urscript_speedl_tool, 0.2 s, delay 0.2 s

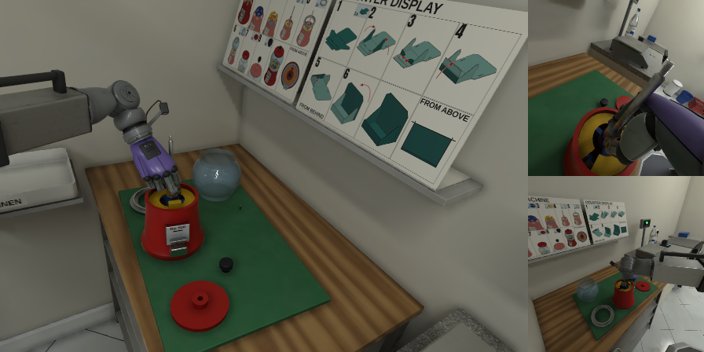R -169 470 690, 17 96 21, 64 6 -77, 18, tips 15 29 122, 24 62 123, 6 63 123, -8 29 64, -17 31 56. Base. Camera 646, 6 51 86, 99 -12 0

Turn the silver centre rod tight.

speedl(in_tool([-0.001, -0.003, 0.000, -0.26, 0.07, 1.06]), a=5)
rq_move(247)
set_thumb([0.000, 0.000, 0.000])
set_index([0.000, 0.000, 0.000])
set_middle([0.000, 0.000, 0.000])
set_ring([0.000, 0.000, 0.000])
set_little([0.000, 0.000, 0.000])
set_base([0.000, 0.000, 0.00])
